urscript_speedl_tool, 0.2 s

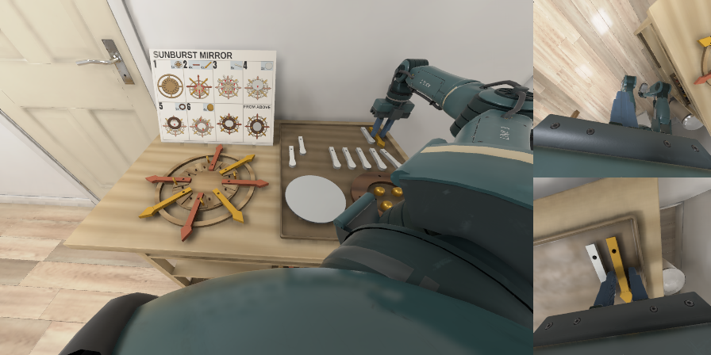R 423 365 589, -1 100 0, 100 1 -5, 24. L -377 214 8, 2 100 0, 81 -1 58, 0. Base. Head -37 46. Camera 1189, 0 72 70, 100 0 0

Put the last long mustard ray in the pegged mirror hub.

speedl(in_tool([0.000, -0.001, 0.020, 0.00, 0.00, -0.02]), a=5) # right
rq_move(200) # right
speedl(in_tool([0.000, 0.000, 0.000, 0.00, 0.00, 0.00]), a=5) # left
rq_move(254) # left
set_base([0.000, 0.000, 0.00])
set_head([0.00, 0.00])
